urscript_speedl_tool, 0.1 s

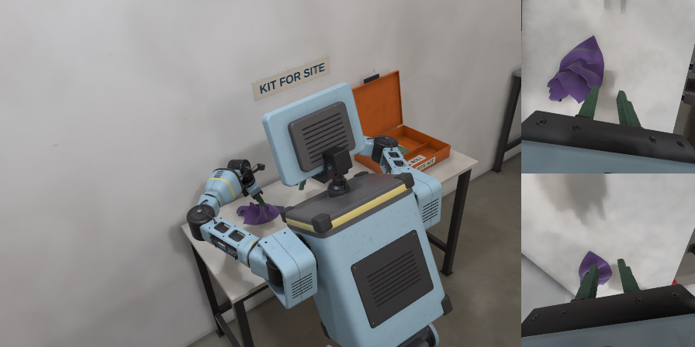R 28 1071 1439, -28 95 -15, 46 0 -89, 34. L -143 1070 1353, 28 95 14, 44 0 -90, 32. Base. Camera 1213, -7 56 82, 99 13 0

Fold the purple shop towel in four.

speedl(in_tool([0.000, 0.000, 0.000, 0.00, 0.00, 0.00]), a=5) # right
rq_move(177) # right
speedl(in_tool([0.000, 0.000, 0.000, 0.00, 0.00, 0.00]), a=5) # left
rq_move(181) # left
set_base([-0.005, 0.116, 0.00])
